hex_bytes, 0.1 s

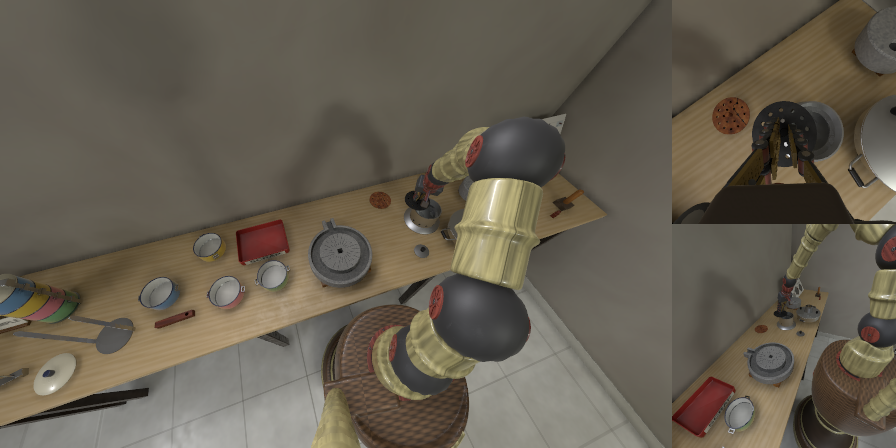R 371 776 636, 11 91 40, 95 1 -30, 13. Head -9 57. Camera 943, 0 84 54, 100 0 0

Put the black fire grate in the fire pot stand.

7FE8DD8357E47FC859FFF800800
